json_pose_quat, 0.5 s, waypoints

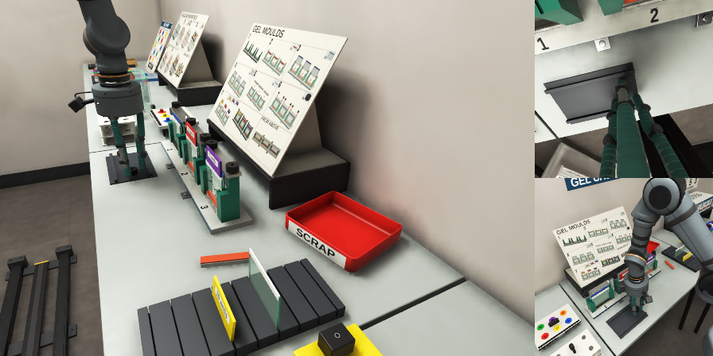R 449 158 29, 1 0 -100, 50 -87 0, 34. Base. Camera 410 -656 399, 40 79 -47, 90 -44 2
{"arm": {"position": [0.449, 0.158, 0.029], "rotation": [0.000, 0.966, 0.258, 0.003], "gripper": 0.034}, "base": [0.000, 0.000, 0.000]}

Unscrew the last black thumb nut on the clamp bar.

{"arm": {"position": [0.475, 0.185, 0.134], "rotation": [0.002, 1.000, -0.020, 0.001]}}
